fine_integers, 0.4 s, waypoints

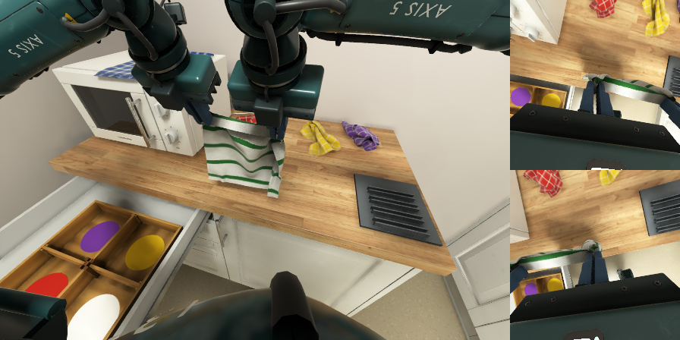R 410 13 413, 45 -8 -89, -17 -99 1, 3. L 437 160 415, 46 -7 -88, -16 -99 0, 7. Base. Head 8 42. Camera 112 12 587, 73 10 -67, 14 -99 0
40975,1345,41319,29978,-2516,7292,254,43702,15988,41548,30045,-2426,7488,685,0,0,0,1414,7346

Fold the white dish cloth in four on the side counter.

40935,1234,41237,29929,-2516,7247,0,43743,16167,41594,30099,-2351,7524,582,-16,-4,0,1435,7332
